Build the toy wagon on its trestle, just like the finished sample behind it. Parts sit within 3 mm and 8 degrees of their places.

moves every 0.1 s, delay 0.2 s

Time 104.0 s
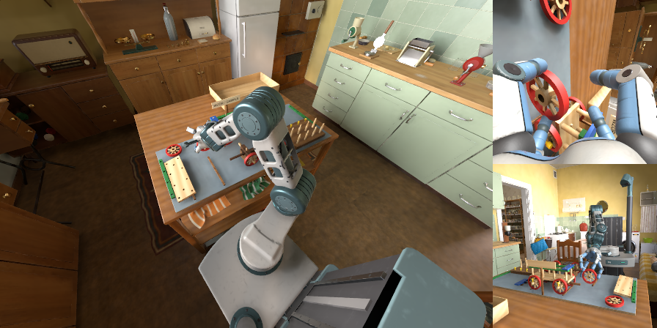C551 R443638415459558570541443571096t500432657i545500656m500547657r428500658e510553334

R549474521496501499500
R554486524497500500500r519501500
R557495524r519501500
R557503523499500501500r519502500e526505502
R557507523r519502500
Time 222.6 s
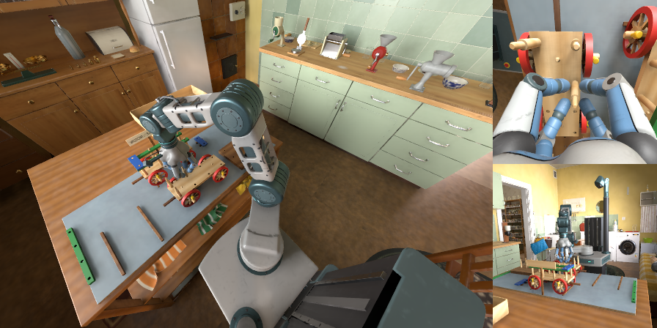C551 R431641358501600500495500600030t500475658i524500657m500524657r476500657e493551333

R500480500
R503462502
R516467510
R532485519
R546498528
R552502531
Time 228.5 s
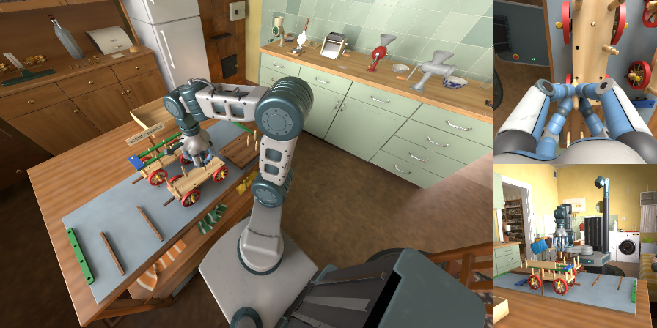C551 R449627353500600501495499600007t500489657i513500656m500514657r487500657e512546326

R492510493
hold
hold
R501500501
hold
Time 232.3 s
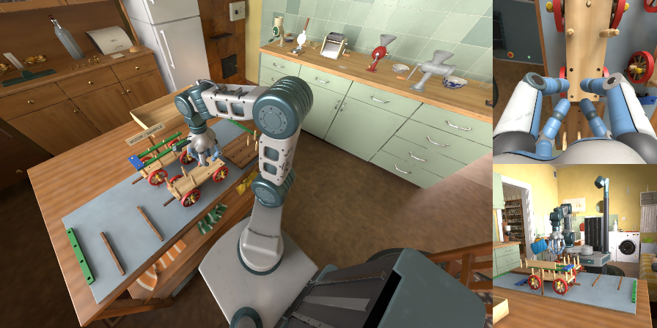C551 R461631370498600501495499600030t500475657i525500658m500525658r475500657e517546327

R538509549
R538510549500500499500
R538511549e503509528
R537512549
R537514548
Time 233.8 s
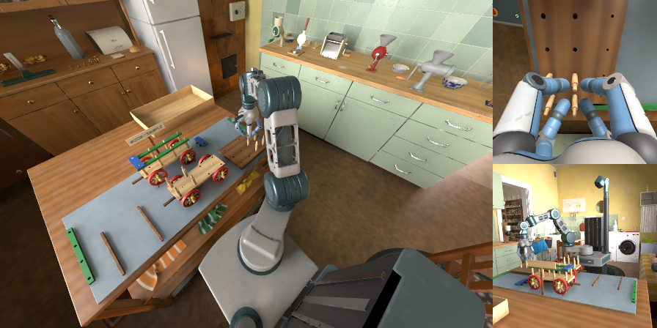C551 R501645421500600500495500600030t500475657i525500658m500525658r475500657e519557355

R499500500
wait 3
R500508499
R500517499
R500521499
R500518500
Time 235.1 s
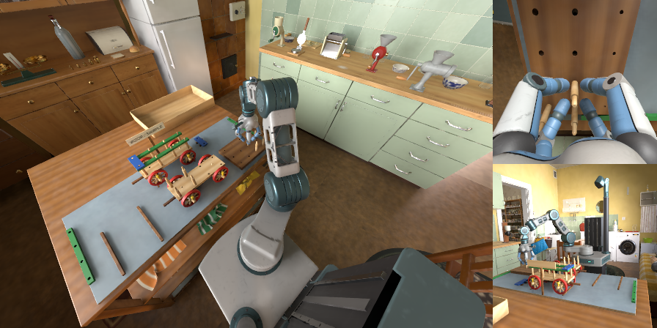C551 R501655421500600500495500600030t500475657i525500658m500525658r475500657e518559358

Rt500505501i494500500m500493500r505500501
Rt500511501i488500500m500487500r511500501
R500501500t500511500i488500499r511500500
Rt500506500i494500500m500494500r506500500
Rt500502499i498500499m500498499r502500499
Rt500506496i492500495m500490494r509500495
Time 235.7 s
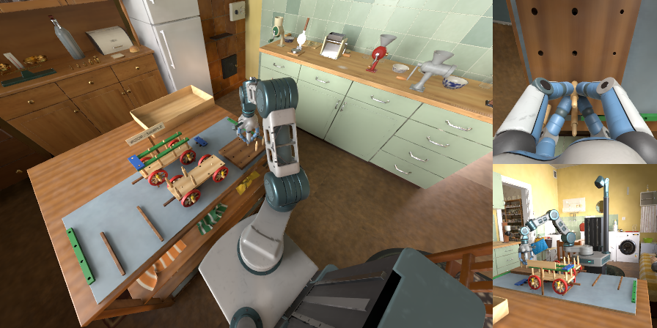C551 R501655421500600500495500600010t500485658i514500658m500514658r485500658e518559358

Rt500512493i484500490m500482489r517500490
Rt500514492i480500488m500478486r521500487
hold
hold
R500481500
R498463498
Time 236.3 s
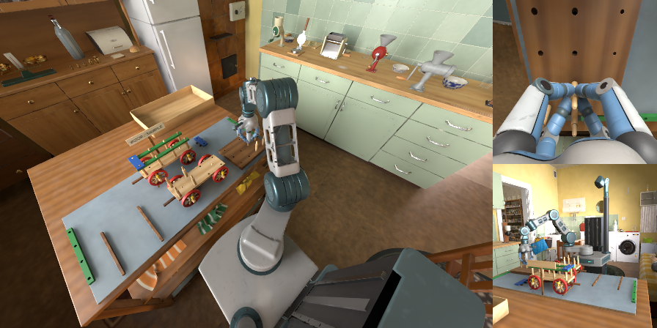C551 R501655421500600500495500600007t500487656i513500656m500512657r487500656e518559358

R488462490e502490482
R476473480
R466479471
R459480465
R456482462
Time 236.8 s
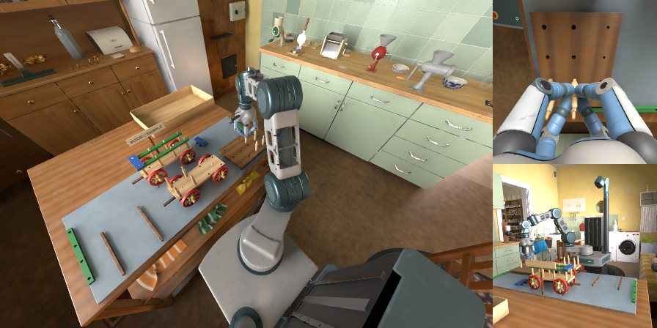C551 R494641415500600500495500600007t500487656i513500656m500512657r487500656e517554349

R456484462
R456487462
R455488462
R455490461
R455492461
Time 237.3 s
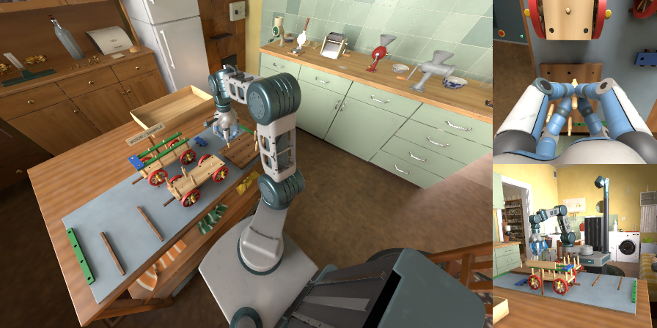C551 R471632396501600500495500600007t500487656i513500656m500512657r487500656e511549338

R455497461
R457502463
R465508469
R474510478500500501500
R486507488
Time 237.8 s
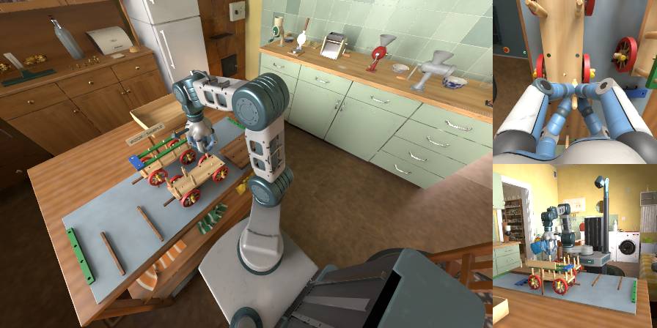C551 R448631376501600500495500600007t500487656i513500656m500512657r487500656e503548333

R495503496
hold
hold
hold
hold
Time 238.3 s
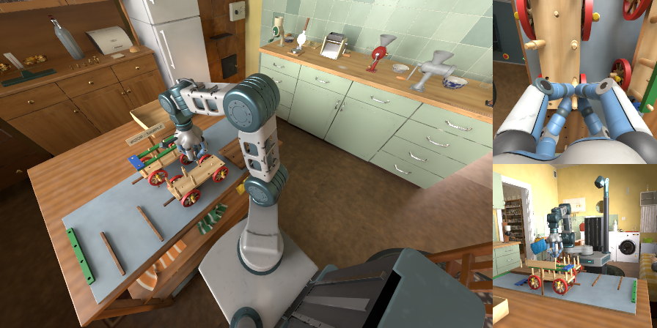C551 R443633371500600500495500600007t500487656i513500656m500512657r487500656e501548333

hold
R501500500
hold
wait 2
R500505501
R501510501501500499500
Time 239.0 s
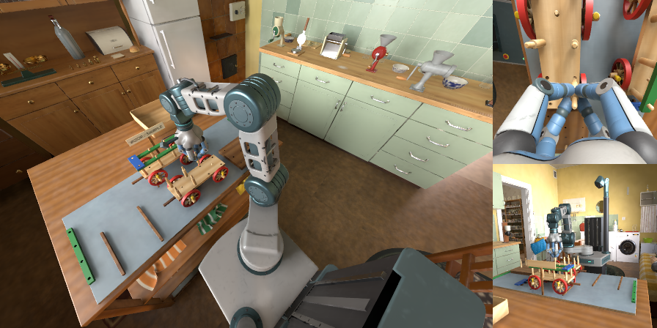C551 R443633371500600500495500600007t500487656i513500656m500512657r487500656e501548333

R501511501e500503503
R500509500
R501511500
R500514500
R500510500
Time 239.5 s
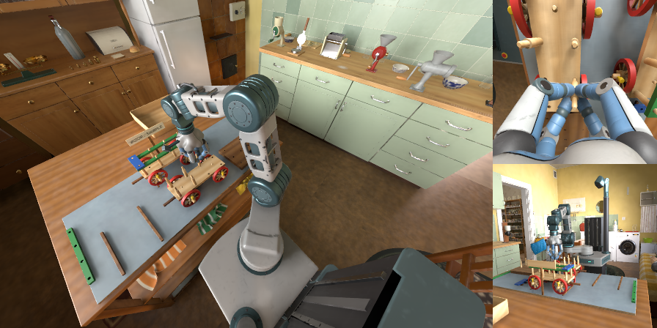C551 R443639372501600501495499600007t500487656i513500656m500512657r487500656e500549335

hold
R500500500
hold
R500500500
Rt500507497i490500495m500489494r510500495
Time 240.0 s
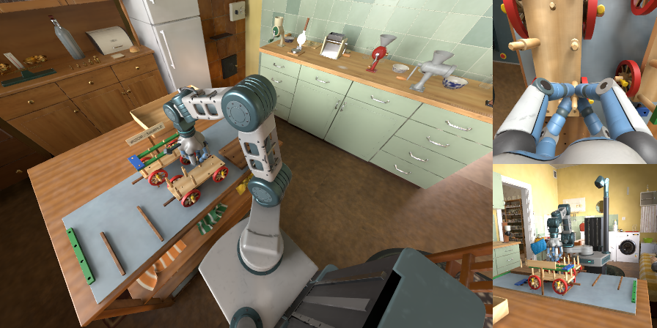C551 R444641372501600501495499600007t500487656i513500656m500512657r487500656e500549335

Rt500500501i499500500m500499500r499500500
Rt500498500i502500500m500502500r498500500
Rt500496500i504500500m500504500r496500500
Rt500491499i509500499m500510499r492500499
Rt500491500i510500500m500510500r491500500
Ri507500501m500507500r494500501
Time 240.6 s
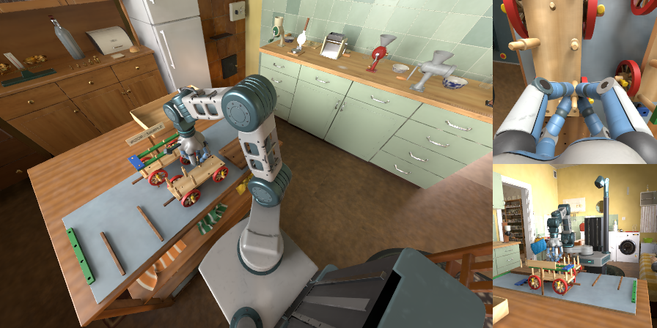C551 R444641372501600501495499600014t500483657i516500656m500516657r483500657e500549335

Rt500498501
hold
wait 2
R500480500
R503463501
R516468509
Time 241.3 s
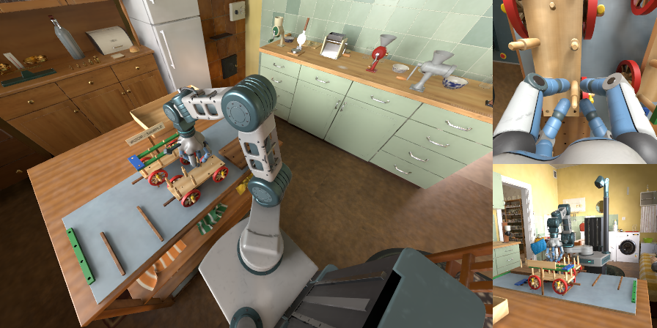C551 R444641372501600501495499600029t500476658i524500657m500524657r476500658e500549334

R531485518
R544497526499501500500
R550502529
R553505530
R553508530
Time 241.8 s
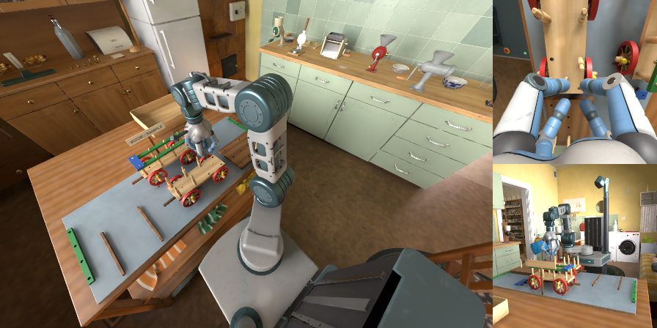C551 R458630380500600501496499600029t500476658i524500657m500524657r476500658e511547333

R552509530
R552510530
R552511530
R552513530500500500500e517506513
R551515530
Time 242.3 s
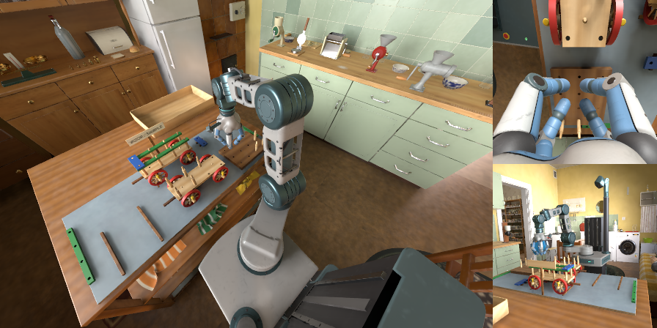C551 R485635395500600500496500600029t500476658i524500657m500524657r476500658e520548336

R549517528
R540517523
R530516517
R517509509
hold
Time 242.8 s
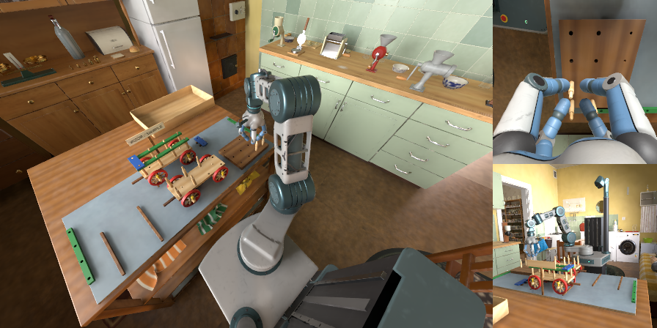C551 R510643409500600499496501600029t500476658i524500657m500524657r476500658e527552345

hold
hold
hold
hold
hold
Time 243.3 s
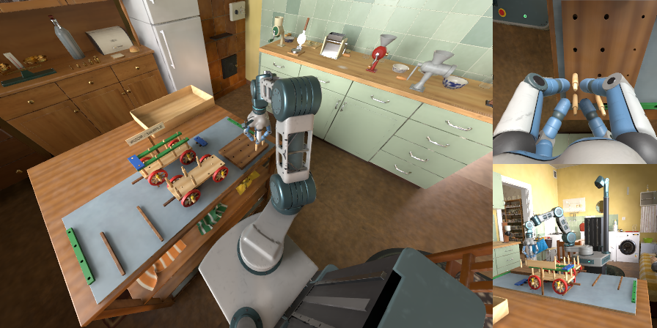C551 R512644411500600500496500600029t500476658i524500657m500524657r476500658e527552345

R499500500
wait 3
R500509500
R500518500
R500522500
R500520499
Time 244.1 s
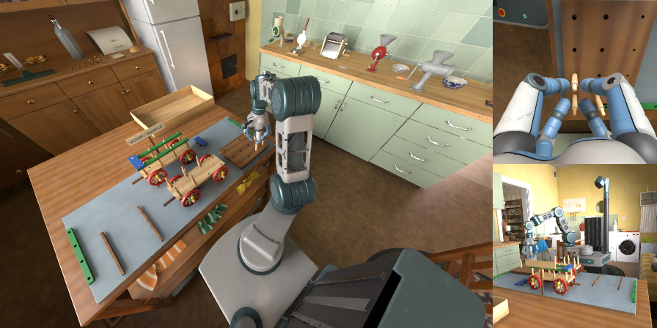C551 R512647411500600500496500600029t500476658i524500657m500524657r476500658e526553347

R500515499
R500510500
R500505500
R500502500
hold
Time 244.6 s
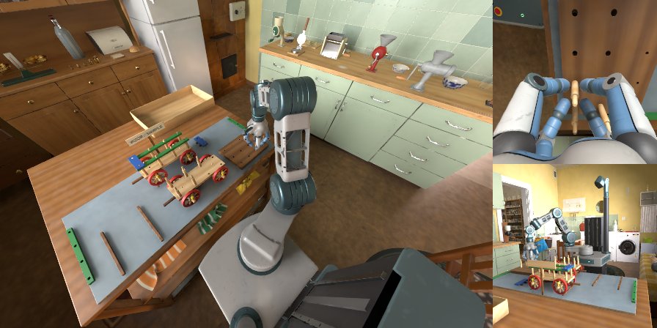C551 R512655411500600500496500600029t500476658i524500657m500524657r476500658e526554349

Rt500506500i494500500m500495500r506500500
Rt500512500i488500500m500489500r512500500
Rt500511500i488500500m500489500r512500500
Rt500503498i496500498m500496498r504500498
Rt500507496i490500495m500490495r511500494
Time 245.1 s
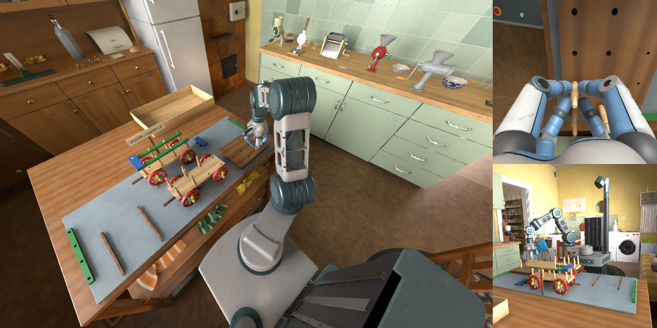C551 R512655411500600500496500600012t500486658i515500658m500516657r485500658e526554349

Rt500512494i483500490m500483491r518500490
Rt500514493i479500488m500480489r521500488
Rm500480489
hold
Rr520500488
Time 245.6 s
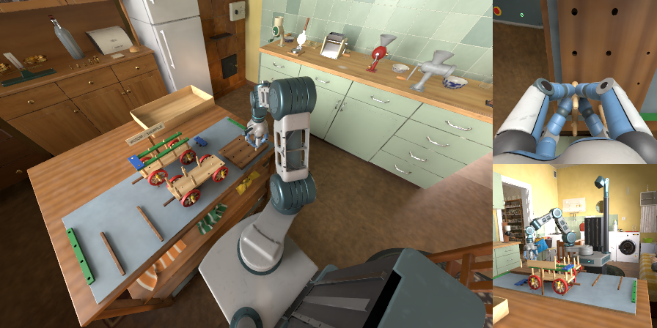C551 R512655411500600500496500600007t500488656i513500656m500514656r487500656e526554349

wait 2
R500482500
R498464498
R490460491
R479467482
R467473472
R461475466e496492474
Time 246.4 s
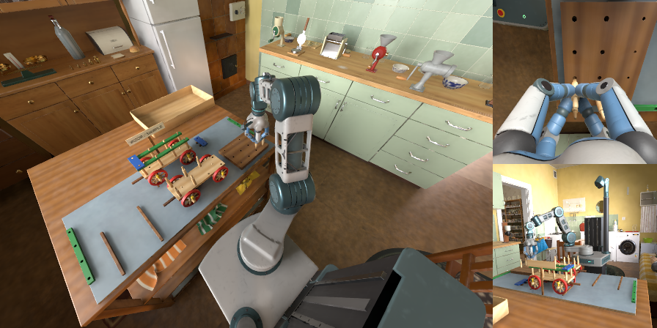C551 R509642408500600501496499600007t500488656i513500656m500514656r487500656e525550341

R457479462e497494476
R456484461
R454487460
R454489460
R455492460
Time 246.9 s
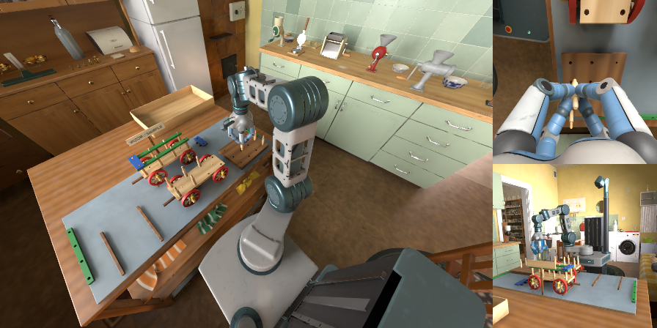C551 R488631390500600501496499600007t500488656i513500656m500514656r487500656e523547328

R454495459
R454500459
R456505462
R464511469
R474513476
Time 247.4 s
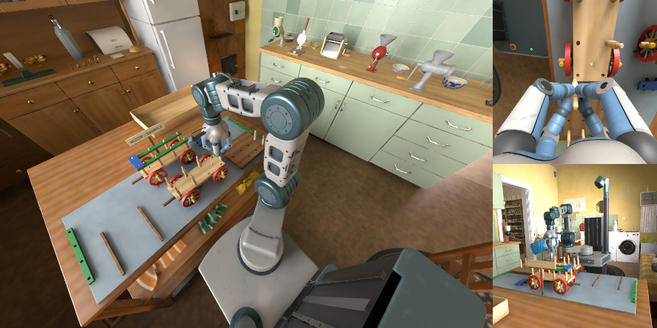C551 R464629369501600501496499600007t500488656i513500656m500514656r487500656e518546325

R486509487
hold
R500501500
hold
R500500500
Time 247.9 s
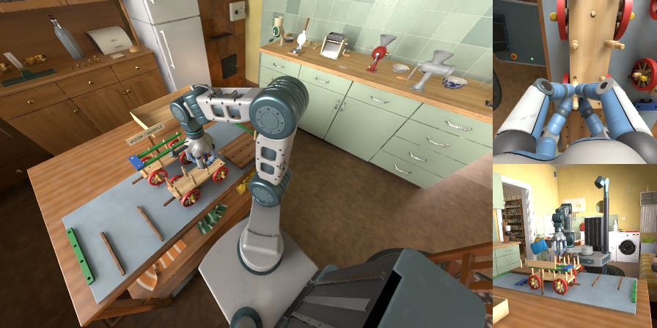C551 R455633360500600500496500600007t500488656i513500656m500514656r487500656e514546326

R500503500
R502508501501500500500
R502511501
R501510500
R500510499
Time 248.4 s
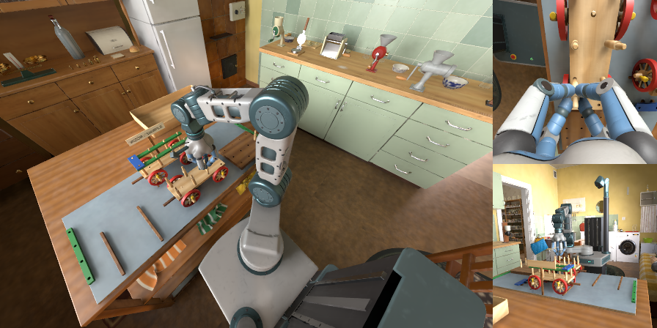C551 R455635361500600501496499600007t500488656i513500656m500514656r487500656e514546326

R500513500
R500512500m500480488
R500507500
hold
hold
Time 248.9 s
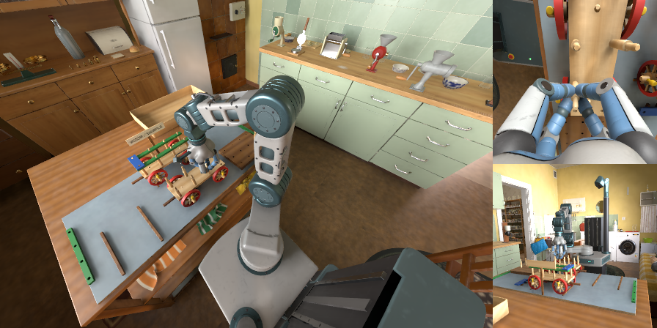C551 R455641360500600501496499600007t500488656i513500656m500514656r487500656e512546327

Rt500509495i485500492m500484491r516500491
Rt500503498i495500497m500495497r505500497
Rt500499500i501500500m500501500r499500500
Rt500497500i503500500m500503500r497500500
Rt500495500i505500500m500505500r495500500
Rt500489500i510500500m500510500r490500500
Rt500491501i508500501m500508501
Rm500505501
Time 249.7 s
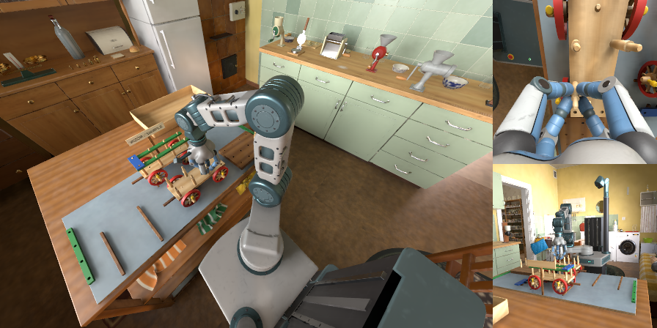C551 R455641360500600501496499600019t500481656i519500656m500520656r481500657e512546327

hold
hold
R500480500
R502462502
R511468514
R521486527
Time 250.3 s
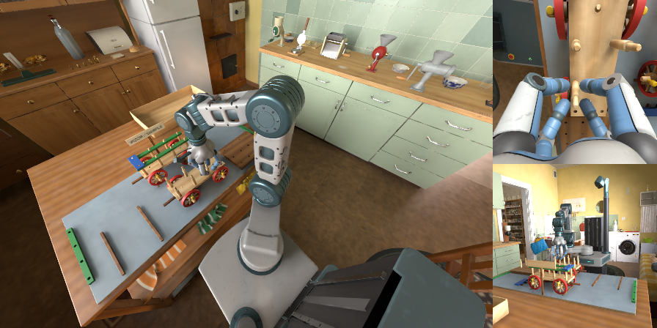C551 R455636360500600501496499600030t500476657i524500657m500524657r475500657e515546325

R530497539
R534500545e506502511
R537504548
R538506548
R536507547
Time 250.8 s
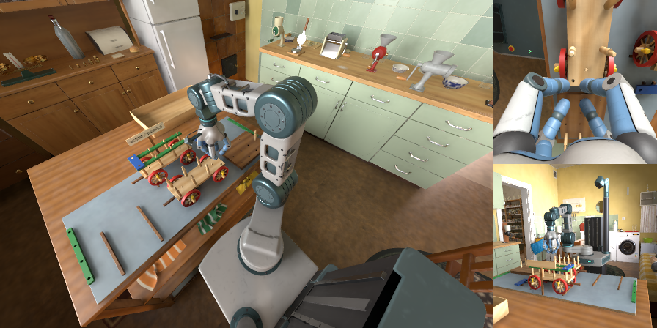C551 R469630378500600501496499600030t500476657i524500657m500524657r475500657e518547329

R536508547
R537510548500500500500
R536510548
R536511547
R536512546
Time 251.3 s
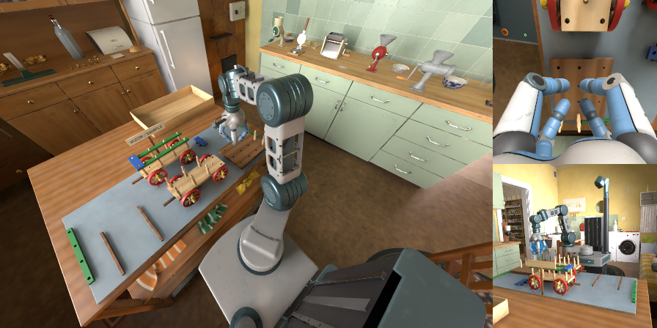C551 R488634403500600499495501600030t500476657i524500657m500524657r475500657e519550342

R535515546
R534516545
R528516538
R520514528
R510509515
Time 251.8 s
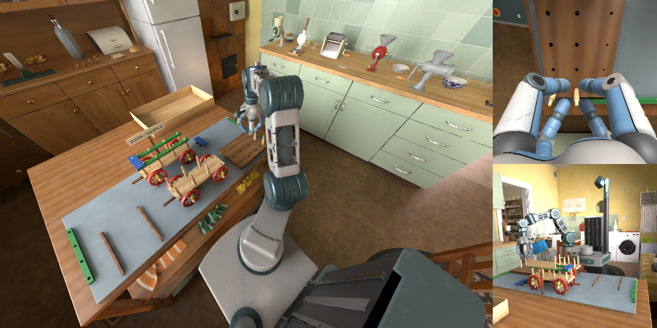C551 R507641426500600499496501600030t500476657i524500657m500524657r475500657e521559360

hold
hold
R499499500
hold
R500504500e503504501
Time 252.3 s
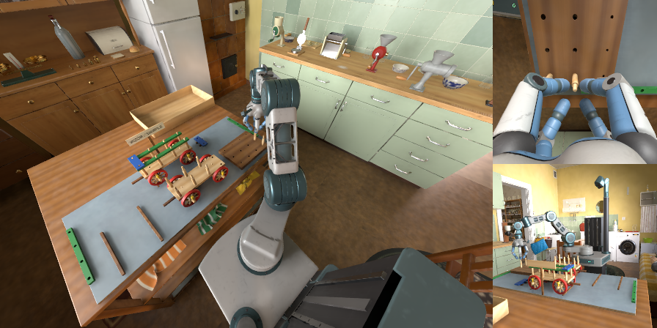C551 R511645432500600500495500600030t500476657i524500657m500524657r475500657e522561363

R499513500
R500519500
R499520500
R499517499
R500512499
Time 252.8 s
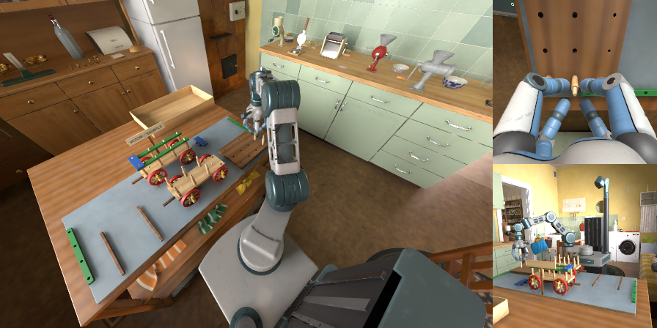C551 R511650432500600500495500600030t500476657i524500657m500524657r475500657e522563364

R500507500
R500503500
hold
Rt500506500i494500500m500494500r505500500
Rt500512500i488500500m500488500r511500500
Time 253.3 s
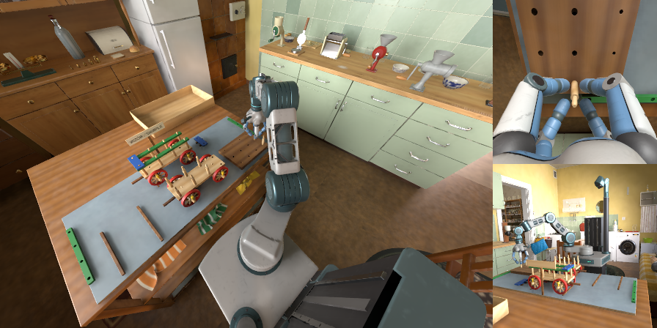C551 R511655432500600500495500600030t500476657i524500657m500524657r475500657e522564365

R500501500t500512500m500488500
Rt500505500i495500500m500495500r509500500
Ri496500500r504500500
Rt500504498i495500497m500495497r503500498
Rt500509495i488500493m500487493r509500494
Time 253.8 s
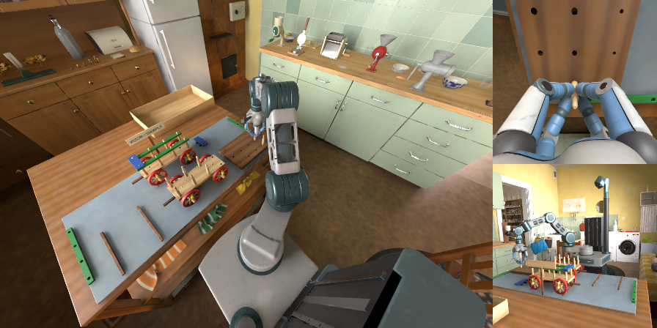C551 R511655432500600500495500600010t500486658i514500658m500515658r485500658e522564365

Rt500511494i485500491m500484491r513500492
Ri485500492m500484492r514500493
Rt500511495i484500492m500483491r515500492
Ri484500491m500482491
Rt500511494m500482490r515500491
Ri483500490r516500491
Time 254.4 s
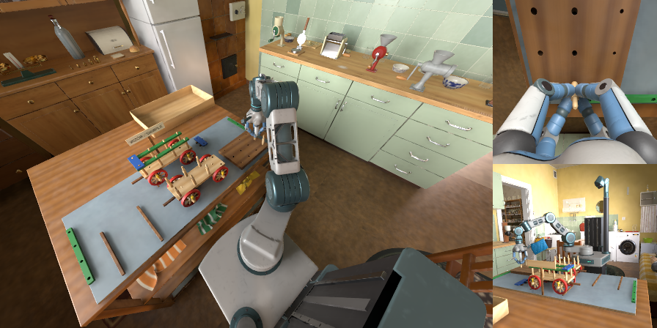C551 R511655432500600500495500600007t500488657i512500657m500514657r486500656e522564365

hold
R500489500t500512494i482500490m500481489
R500471500i482500489r517500490
R492463493t500513493i481500489m500480488r518500490
R479469482i480500488m500479488r519500489
R466477471t500514492i479500487m500478487r520500488
R457480463
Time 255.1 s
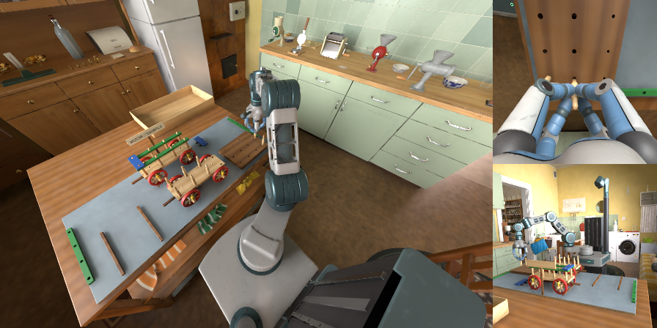C551 R509644430500600501496499600007t500488657i512500657m500513657r486500656e521559360

R453483459
R451486458
R450488458e490490477
R450489457
R451491457
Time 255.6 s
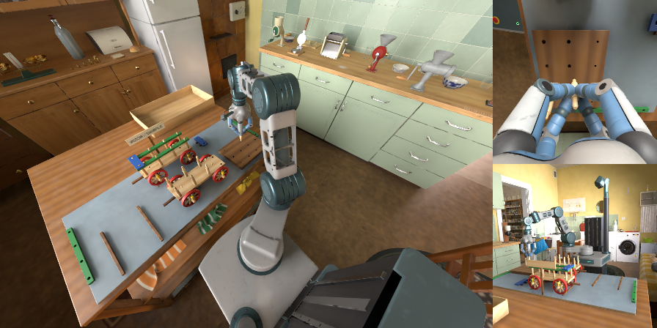C551 R486635410500600501496499600006t500488657i512500657m500513657r486500656e514551345

R450495457
R454499461
R463502468
R476503479
R489502491
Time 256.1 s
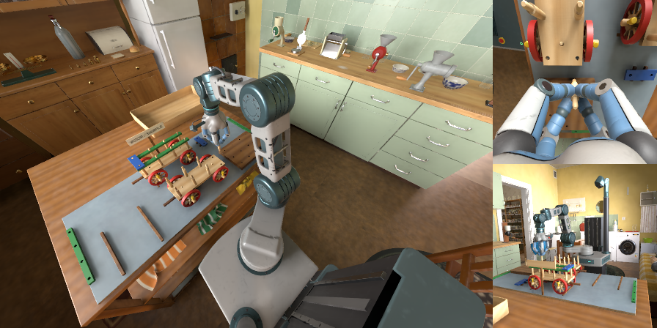C551 R461632389500600501495499600006t500488657i512500657m500513657r486500656e507549337

hold
hold
hold
hold
R500505501501500501500
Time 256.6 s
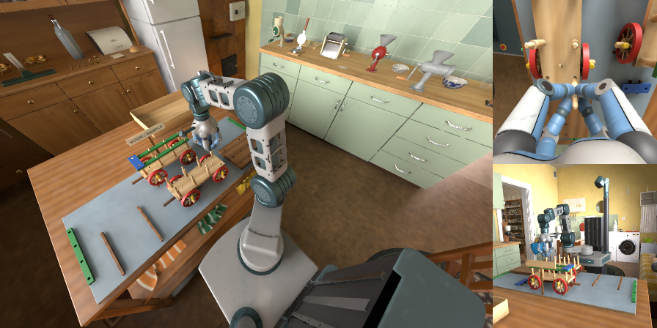C551 R456633385500600500495500600006t500488657i512500657m500513657r486500656e506549337

R500510501
R501511500501500501500
R500510500
R500511500
R500513500
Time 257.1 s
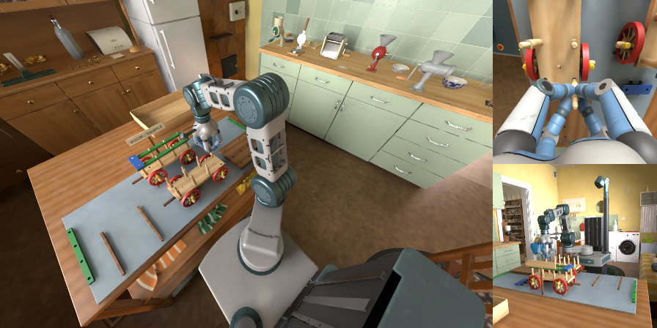C551 R456637386499600502496498600006t500488657i512500657m500513657r486500656e506549337

R500510500
hold
hold
hold
Rt500507496i489500494m500488494r510500494
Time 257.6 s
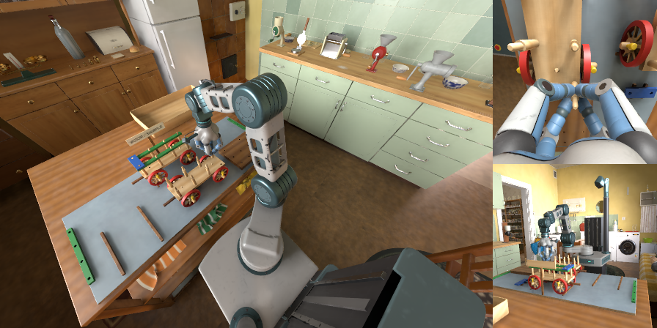C551 R456641386499600502495498600006t500488657i512500657m500513657r486500656e505549338

Rt500499500i501500500m500499500r501500500
Rt500498500i502500500m500502500r498500500
Rt500496500i504500500m500504500r496500500
Rt500490500i510500500m500510500r490500500
Rt500490500i510500500m500510499r489500500
Rt500493500i507500500m500507499r494500500
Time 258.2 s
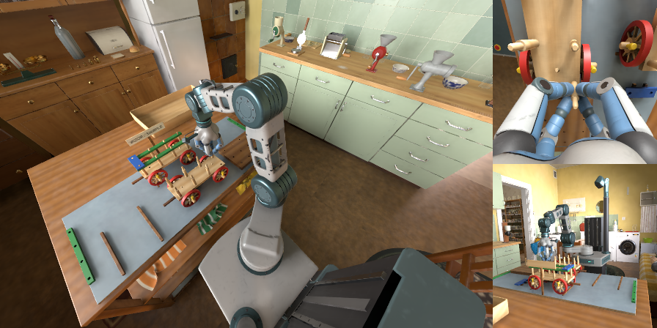C551 R456641386499600502495498600017t500482657i517500657m500518658r482500657e505549338

Rm500502500
hold
Rr500500501
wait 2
R500480500
R503462501
R516468508
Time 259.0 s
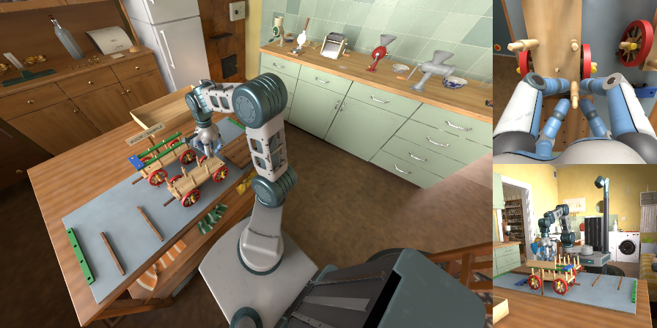C551 R456638385499600502495498600030t500475657i524500657m500524658r475500658e506549337

R530486517
R542498525
R549502527499500499500e519503507
R551506528
R551508528
